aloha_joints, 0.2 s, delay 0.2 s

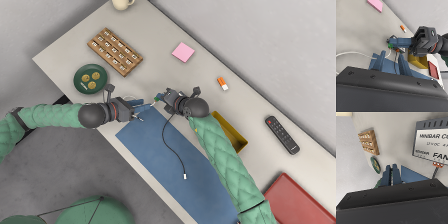R joints 83 39 -91 102 -68 42 46, 781 35 73, 2 77 -64, 6 -64 -77, 6. L joints 33 32 -38 132 -157 75 67, 710 61 102, 77 -40 -50, -12 -86 50, 36. Torso joints 611. Camera 507 -217 1012, 24 19 -95, 60 -80 -1
[0.567, 0.564, -0.655, 2.309, -2.737, 1.314, 1.165, 0.32, 1.441, 0.678, -1.584, 1.777, -1.184, 0.732, 0.809, 0.05, 0.611]

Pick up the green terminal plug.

[0.568, 0.563, -0.656, 2.306, -2.737, 1.314, 1.163, 0.32, 1.397, 0.735, -1.572, 1.858, -1.208, 0.537, 0.943, 0.00, 0.611]
